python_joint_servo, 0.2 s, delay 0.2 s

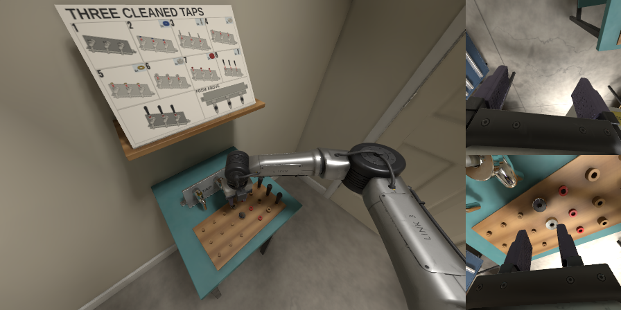R joints 92 34 -101 101 -90 80 -114, 524 -139 907, 0 0 -100, 0 -100 0, 39. L joints -7 122 28 121 127 -89 40, 356 353 1175, 0 0 -100, 0 -100 0, 94. Torso joints 350. Base. Head -19 44. Camera 238 -27 1424, 68 -23 -69, -32 -95 0
right.servo_j([1.611, 0.599, -1.762, 1.763, -1.572, 1.398, -1.986])
right.gripper.move(0.039)
left.servo_j([-0.113, 2.129, 0.485, 2.106, 2.217, -1.553, 0.703])
left.gripper.move(0.094)
torso.move(0.350)
base.move(0.000, 0.000, 0.000)
head.move(-0.329, 0.767)

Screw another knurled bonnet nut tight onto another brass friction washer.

right.servo_j([1.544, 0.646, -1.803, 1.844, -1.656, 1.336, -2.186])
